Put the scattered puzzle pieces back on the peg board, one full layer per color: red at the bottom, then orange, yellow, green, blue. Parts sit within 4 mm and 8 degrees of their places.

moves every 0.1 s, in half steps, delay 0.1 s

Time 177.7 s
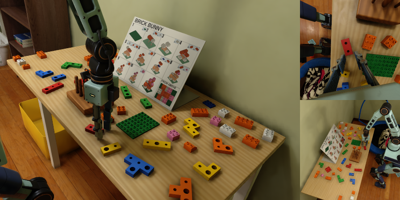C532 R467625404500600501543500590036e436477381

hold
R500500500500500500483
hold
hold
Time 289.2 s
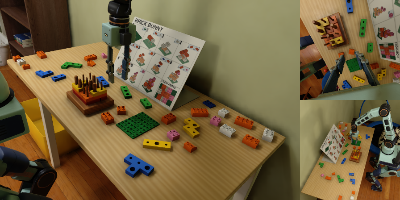C532 R477594440499600500580501560043e427469396

R592504454499502498500
R596510454499504498500
R592518454
R590526455502504499500e561536484
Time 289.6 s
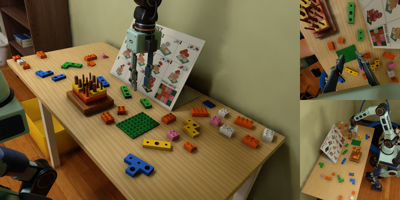C532 R498595430499600500581501558043e438474394

R592532454e564542482
R590536455501504497500e562546486
R588536456
R586536457499502498500
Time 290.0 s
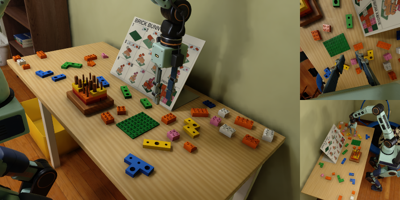C532 R518602420499600500583501556043e451483391

R588536456499504498500
R586536457
R582534458501504497500
R566526467
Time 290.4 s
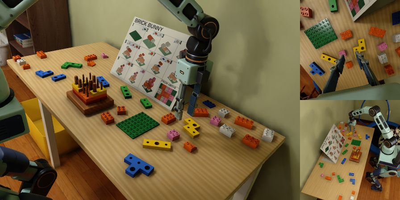C532 R536609410499600500584501555043e464496389

R543516479
R522508489
R511504496
R504502500
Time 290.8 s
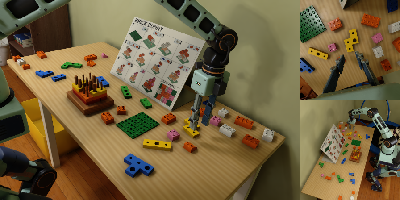C532 R547613405499600500585501553043e470505387

hold
R500500500
hold
hold
hold
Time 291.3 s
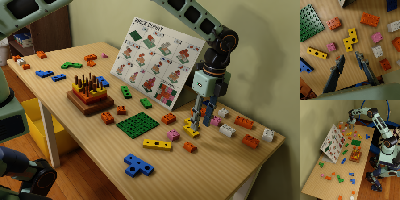C532 R547614405500600500585500553043e471506387

R502504499
R503510501
R502524499
R500536500
R500542500
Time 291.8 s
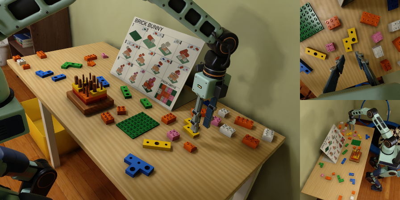C532 R548615405500600500585500553043e471507387

R500540500500500500494
R500528500
R500512500
hold
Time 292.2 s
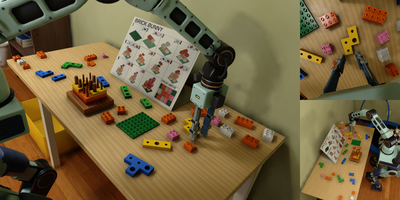C532 R548624404500600500585500553037e474511388

R500502500
R500500500500500500483
hold
R500502500
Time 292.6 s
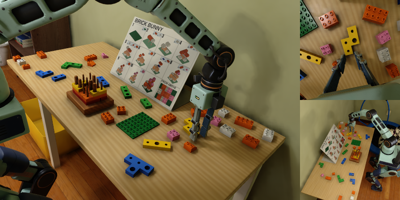C532 R548625404500600500585500553031e474512388

hold
hold
hold
R500490500e498494492
R498474501
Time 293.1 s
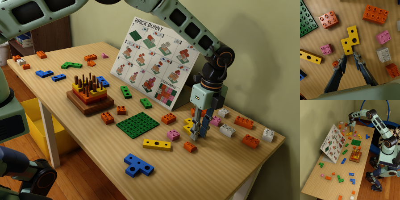C532 R548625404500600500585500553028e474512388

R490448503
R479430508
R459418513
R439418518501498502500
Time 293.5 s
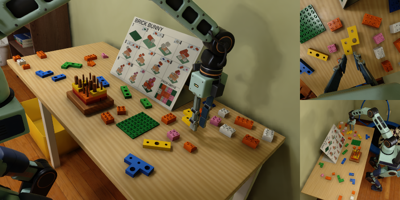C532 R546615405500600500585500553028e470505387

R426422524501496502500
R418430526499496503500
R411444530499496503500
R403458533
